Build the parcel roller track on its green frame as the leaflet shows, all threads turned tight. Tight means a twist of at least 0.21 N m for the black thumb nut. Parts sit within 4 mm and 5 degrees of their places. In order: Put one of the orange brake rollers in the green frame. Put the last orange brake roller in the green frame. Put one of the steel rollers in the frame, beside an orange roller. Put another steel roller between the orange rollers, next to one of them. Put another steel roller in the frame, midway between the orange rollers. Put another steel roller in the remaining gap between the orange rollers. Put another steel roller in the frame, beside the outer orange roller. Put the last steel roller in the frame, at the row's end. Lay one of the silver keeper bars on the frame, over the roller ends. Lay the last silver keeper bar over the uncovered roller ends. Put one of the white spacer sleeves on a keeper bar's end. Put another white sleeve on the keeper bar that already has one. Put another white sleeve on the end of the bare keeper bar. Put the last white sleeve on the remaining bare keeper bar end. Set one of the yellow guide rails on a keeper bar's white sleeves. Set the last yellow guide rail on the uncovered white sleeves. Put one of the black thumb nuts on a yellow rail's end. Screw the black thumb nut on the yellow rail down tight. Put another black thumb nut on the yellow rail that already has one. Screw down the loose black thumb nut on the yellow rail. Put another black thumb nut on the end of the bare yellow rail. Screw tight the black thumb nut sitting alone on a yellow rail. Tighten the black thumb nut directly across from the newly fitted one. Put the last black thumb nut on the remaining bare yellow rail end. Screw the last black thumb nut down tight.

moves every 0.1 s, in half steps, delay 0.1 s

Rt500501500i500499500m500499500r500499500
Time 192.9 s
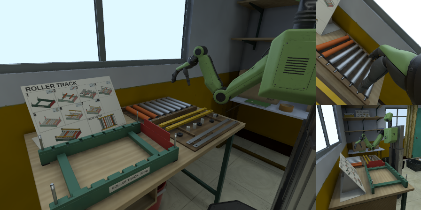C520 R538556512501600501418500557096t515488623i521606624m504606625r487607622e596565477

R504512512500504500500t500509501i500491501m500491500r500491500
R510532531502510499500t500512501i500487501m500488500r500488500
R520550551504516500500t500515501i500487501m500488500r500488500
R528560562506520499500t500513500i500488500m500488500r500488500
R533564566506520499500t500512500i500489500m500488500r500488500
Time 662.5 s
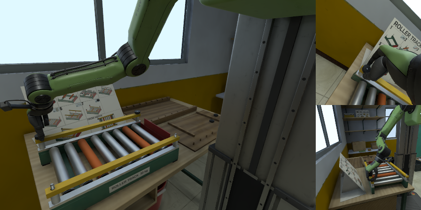C520 R397581377498600502431498572014t515525625i515564626m507543574r490540566e480513390

Rt504537484i506468484m500500497r500500497
Rm500500497r500500497
R497500499499510498500m500500497r500500497
R498500501498522496500t504536485m500500497r500500497
R498498501496530497500t505535486i506469486m500500497r500500497
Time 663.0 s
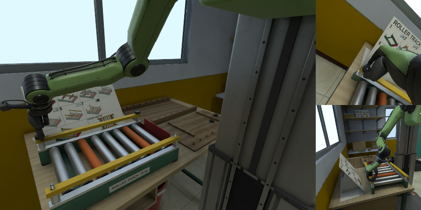C520 R397581377499600501435499576011t514527624i516563625m507544569r490540561e479513389

R498500501496536497500t506534486i506470486m500500497r500501497
R501500502496538497500t507533487i505472487m500500497
R501498502497536499500t507531488i505474488m500500497r500501498
R499498503497536499500t507530489i504475489r500501498
R498500501499538498500t508530489m500501498
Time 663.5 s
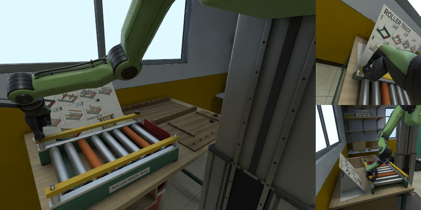C520 R397581377500600498463502593012t512527624i517562625m507544564r490542557e474515382

R496498500497538499500t509534486i500473487r499501499
R492498498498536501500t514535485i493472486
R496498500500536500500t518535484i495471484r500501500
R500498500502536499500t518536485i502471486
R500498500500536500500t516534487i504474489
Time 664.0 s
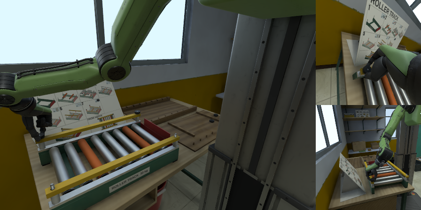C520 R397581377500600498497502600012t510526624i516562625m507545563r490543556e468515374

R498498501503538501500t514532488i504476490
R496498502503538501500t514530489i502477491
R498500501504538498500t515529490i502478491
R502500499504534498500t518528491i502481493
R503500501504530498500t518526491i501482493
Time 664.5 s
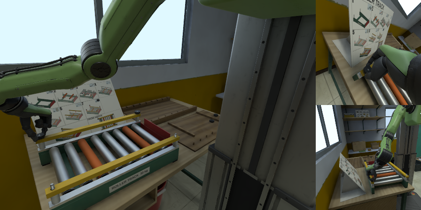C520 R396581377499600500530500595012t508526624i517563625m507545563r490543556e460512367

R503500501501520497500
R504500500501510497500t519527491i501481493
Rt520530489i502478491
hold
R503498501500500500500i502479491
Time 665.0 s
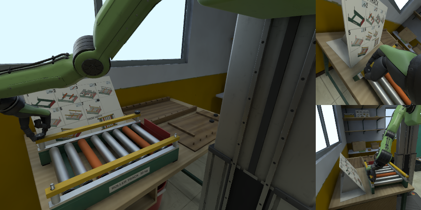C520 R396581377499600501539500592013t509526624i517562625m507545563r490543556e456510364

hold
hold
R503498501
R503498501500500500500
hold
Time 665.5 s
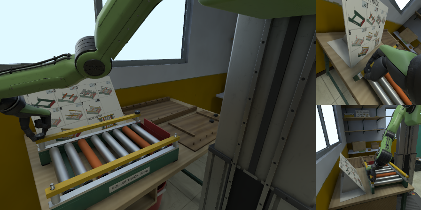C520 R396581377499600501538500593013t510526624i517563625m507545563r490543556e457511364

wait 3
Rt511517496i501488496
Rt501502500i500499500
Rt500499500i500502500
Rt500498500i499503500
Rt501497499i500504500
